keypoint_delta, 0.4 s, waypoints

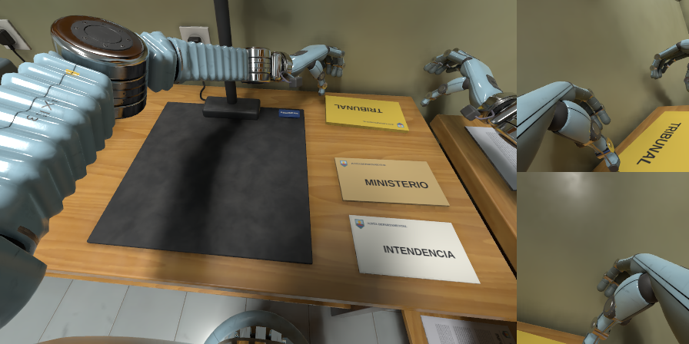R 459 317 533, -31 77 55, 22 -51 83, 80, tips 16 41 127, 25 138 127, 6 138 127, -11 139 122, -27 141 106. L 198 327 567, 51 86 2, -63 39 -67, 54, tips 16 -54 128, 25 -124 127, 6 -125 127, -11 -125 122, -28 -128 106. Camera 405, 0 80 60, 100 0 0

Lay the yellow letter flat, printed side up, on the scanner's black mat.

R489546503499501500498501500t500500500i500500500m500499500r500500500l500500499 L505547498498502498502499505t500500499i500500500m500500500r500500500l500500500
